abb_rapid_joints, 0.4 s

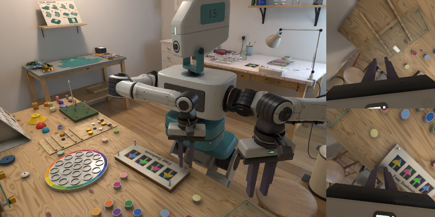R joints 105 -8 -90 91 -75 88 70, 316 122 56, 0 0 -100, 49 -87 1, 24. L joints 143 74 -125 108 -71 102 77, 377 394 127, 0 -1 -100, 70 -72 0, 30. Torso joints 197. Base. Camera 907 479 617, -71 -55 -43, -60 80 -3
T_ROB_R: MoveAbsJ [105.0,-8.4,-89.7,90.9,-75.2,88.2,70.0], vmax, fine, tool0;
T_ROB_R: g_MoveTo 23.6;
T_ROB_L: MoveAbsJ [143.3,73.8,-124.5,108.3,-71.5,102.1,76.5], vmax, fine, tool0;
T_ROB_L: g_MoveTo 29.9;
Set_torso [196.9];
Set_base [0.0,0.0,0.0];

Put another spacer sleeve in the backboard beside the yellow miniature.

T_ROB_R: MoveAbsJ [107.3,-0.9,-86.6,95.9,-72.4,91.3,68.7], vmax, fine, tool0;
